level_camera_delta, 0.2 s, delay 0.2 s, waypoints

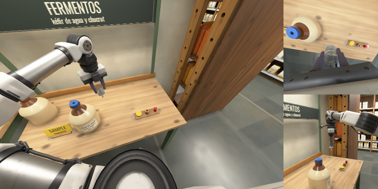R -225 351 383, 0 100 0, 75 0 67, 37. Base. Camera 668, 0 72 70, 100 0 0

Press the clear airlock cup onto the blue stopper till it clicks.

R401478481500500500490 B500500500
